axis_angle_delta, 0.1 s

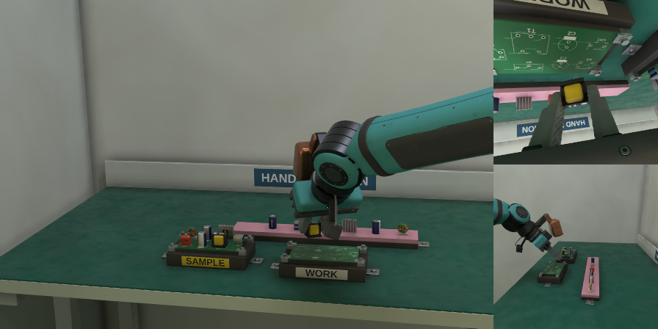R 280 355 81, 52 44 -73, -64 77 0, 27. Camera -851 -83 491, 87 44 -24, 44 -90 -2

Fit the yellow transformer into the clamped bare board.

position: -2.0 -4.1 -0.6; rotation: 0.00 0.00 -1.00 20.0; gripper: 0.0
